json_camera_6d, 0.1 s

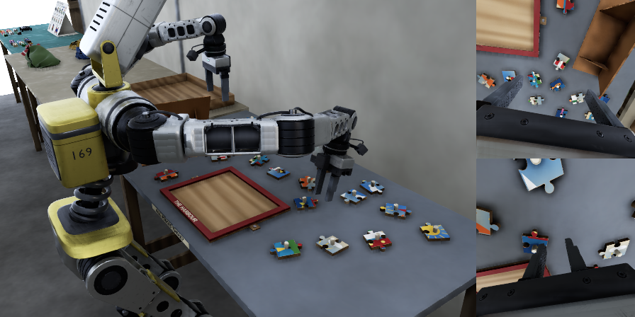R 231 94 1219, -18 93 31, 53 35 -77, 34. L -66 -212 1435, 4 90 44, -44 -38 82, 110. Base. Camera 1486, -4 -90 -44
{"right": {"position": [0.231, 0.094, 1.219], "rotation": [0.828, -0.030, 0.560, 0.533, 0.354, -0.768], "gripper": 0.034}, "left": {"position": [-0.066, -0.212, 1.435], "rotation": [-0.898, 0.226, -0.377, -0.438, -0.378, 0.816], "gripper": 0.110}, "base": [0.000, 0.000, 0.000]}

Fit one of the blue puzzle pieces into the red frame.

{"right": {"position": [0.200, 0.086, 1.239], "rotation": [0.828, -0.029, 0.560, 0.532, 0.355, -0.768], "gripper": 0.034}, "left": {"position": [-0.066, -0.212, 1.435], "rotation": [-0.898, 0.226, -0.378, -0.438, -0.378, 0.816], "gripper": 0.110}, "base": [0.000, 0.000, 0.000]}
